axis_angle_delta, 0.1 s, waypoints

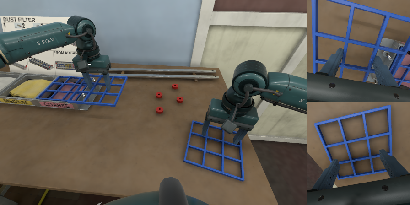R 400 -169 75, 0 0 -100, 23 97 0, 83. L 555 263 115, -1 0 -100, 2 100 0, 62. Base. Head 6 43. Camera 112 8 465, 73 7 -68, 10 -100 0

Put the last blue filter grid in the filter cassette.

right position: 0.1 0.0 -0.5
left position: 0.0 0.0 0.0; gripper: 5.0
base: 0.0 0.0 0.0
